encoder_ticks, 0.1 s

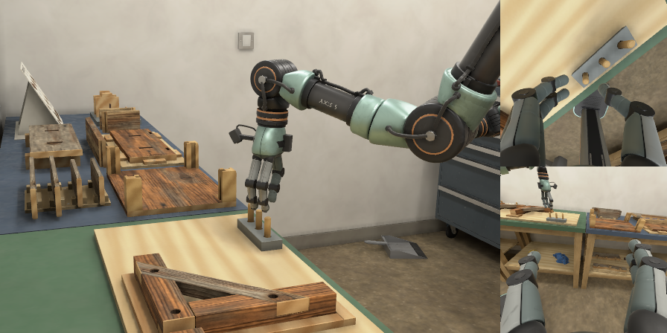R joints -16 49 64 -32 74 141, 405 -418 996, 58 80 -16, 81 -57 14, 126, tips 0 -75 146, 12 74 147, -12 74 147. L joints 21 -7 85 -7 -103 98, 536 196 963, 5 1 -100, 13 -99 0, 43, tips 0 31 146, 12 -30 147, -12 -30 147. Torso joints 877. Base. Camera -32 1158 1304, 52 -82 -24, -84 -54 1
1861,2603,2775,1679,2892,3651,126,0,-75,146,12,74,147,-12,74,147,2283,1974,3019,1969,876,3162,43,0,31,146,12,-30,147,-12,-30,147,877,0,0,2048

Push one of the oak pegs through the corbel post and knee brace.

1858,2604,2778,1681,2891,3650,126,0,-75,146,12,74,147,-12,74,147,2301,1971,2947,1975,896,3174,44,0,31,145,12,-30,147,-12,-29,147,877,0,0,2048
